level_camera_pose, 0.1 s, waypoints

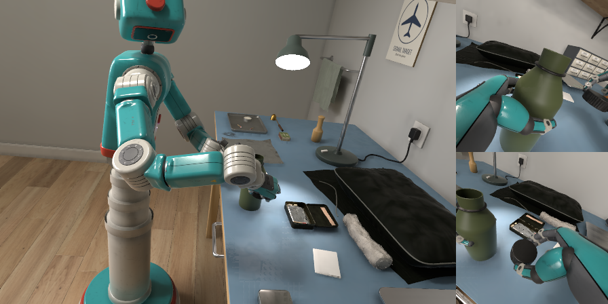R 120 372 611, -8 82 56, 99 0 14, 29, tips 10 12 82, 15 51 83, 4 51 82, -6 27 38, -14 26 34. L 120 401 709, 31 24 -92, -95 6 -30, 50, tips 11 -1 82, 14 -61 83, 4 -61 83, -8 -62 80, -17 -61 71. Camera 481, 5 42 91, 99 -12 0
R530593403492582556599500514029t500500500i500500500m500500500r500500500l500500500 L530600427531524408405506470050t500500500i500500500m500500500r500500500l500500500

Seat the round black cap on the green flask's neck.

R530579406464582545578500563015t502515496i499487497m500498499r500500501 L530601428530525408405506470035t499450479i499527497m500515498r500508500l500501501
